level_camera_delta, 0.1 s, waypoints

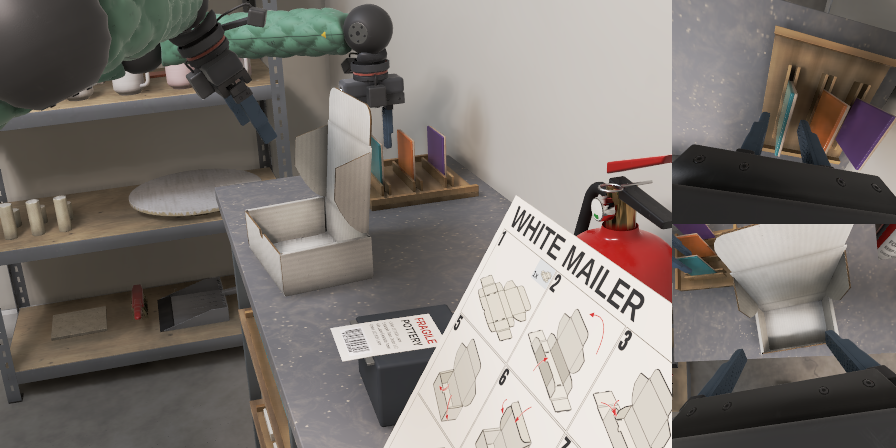R -141 307 1240, 41 90 17, 37 1 -93, 110. L 41 439 1565, 0 100 0, 98 0 21, 40. Base. Camera 1331, -3 36 93, 100 7 0

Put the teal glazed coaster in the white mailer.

R498499503500500499500 L500505501 B500500500
